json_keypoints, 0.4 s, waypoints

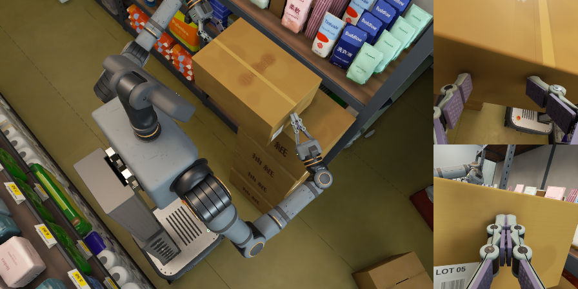R 521 -142 1259, 27 92 27, 92 -33 21, 0. L 528 288 1264, 0 -83 -55, -94 -19 28, 83. Camera -51 -390 2277, 27 31 -91, 77 -63 1
{"right": {"points": [488.1, -253.0, 1226.1, 511.5, -139.0, 1256.8, 529.9, -145.6, 1261.0]}, "left": {"points": [527.8, 387.5, 1330.9, 479.5, 277.8, 1279.1, 576.4, 297.3, 1249.8]}}

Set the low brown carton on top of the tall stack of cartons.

{"right": {"points": [551.0, -320.0, 1251.4, 579.8, -204.5, 1269.7, 598.2, -211.4, 1273.1]}, "left": {"points": [590.3, 292.9, 1338.8, 541.3, 185.3, 1285.5, 634.9, 200.0, 1260.2]}}
